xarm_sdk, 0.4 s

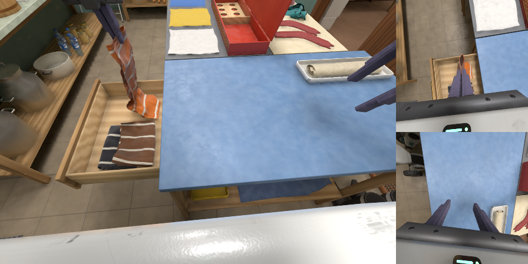R 394 -403 991, 25 5 -97, 95 -18 24, 71. L 670 189 1001, 34 0 -94, -1 -100 0, 3. Base. Head -5 56. Camera 141 -6 1249, 56 -5 -83, -9 -100 0
right.set_servo_cartesian([393.6, -403.5, 991.1, 166.0, -5.2, 80.7])
right.set_gripper_position(471)
left.set_servo_cartesian([670.0, 189.1, 1001.2, -179.9, -19.9, -0.3])
left.set_gripper_position(18)
base.move(0.0, 0.0, 0.0)
head.move(-5.0, 56.0)

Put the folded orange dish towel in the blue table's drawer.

right.set_servo_cartesian([393.7, -403.5, 991.1, 166.0, -5.2, 80.7])
left.set_servo_cartesian([670.3, 211.7, 977.0, -179.8, -19.9, -0.4])
left.set_gripper_position(1)
